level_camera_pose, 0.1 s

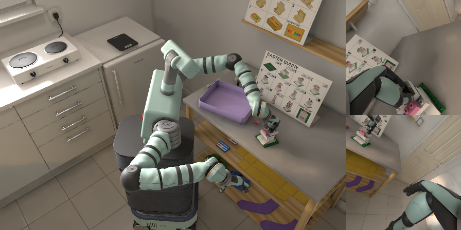R 197 1086 664, 0 100 0, 100 0 8, 81, tips 13 -10 103, 18 89 104, 3 90 105. L 468 1186 1084, 1 100 0, -94 1 -33, 4, tips 13 -27 104, 13 -50 106, 5 -38 53. Base. Camera 1298, -3 70 72, 100 5 0
R549771416500600500600500508081t500500500i500500500m500500500 L617797521501600500406501467004t500500500i500500500m500500500 B500500500

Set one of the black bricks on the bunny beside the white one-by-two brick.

L617796521501600501406501467000t501489497i502512496m500501501
